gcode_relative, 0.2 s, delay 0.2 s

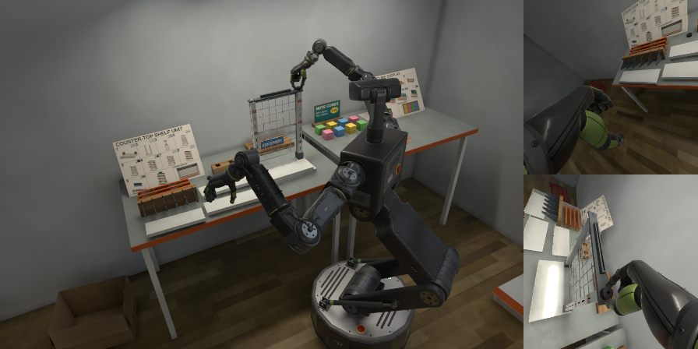R 551 -300 1191, 0 0 -100, 90 44 0, 6, tips 6 33 124, 19 64 125, 7 44 70, -10 41 63, -21 41 56. L 378 504 1050, 9 2 -100, -96 -27 -9, 56, tips 15 -11 124, 21 -82 125, 4 -83 125, -13 -82 122, -27 -85 109. Base. Camera -404 1220 1798, 54 -65 -53, -80 -60 -7

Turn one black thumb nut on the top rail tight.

T1 G91 G1 X0.0 Y0.0 Z0.0 A0.0 B0.0 C0.0 S0.0
T1 M100 (thumb) -3.6 -11.6 3.1
T1 M100 (index) -1.3 10.5 2.1
T2 G91 G1 X0.0 Y0.0 Z0.0 A0.0 B0.0 C0.0 S56.7
